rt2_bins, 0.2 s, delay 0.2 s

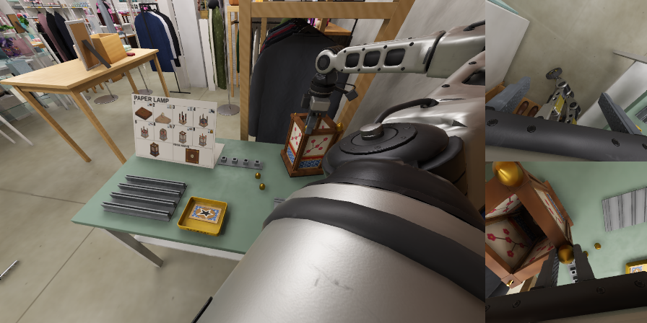R 230 -588 253, 0 0 -100, -47 88 0, 24. L 240 400 331, 0 0 -100, 79 -62 0, 110. Base. Head -50 45. Camera 92 -62 574, 46 -54 -71, -77 -64 0

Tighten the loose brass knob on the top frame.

0 128 128 128 128 128 119 165 128 128 128 128 128 128 0 128 128 128 128 128
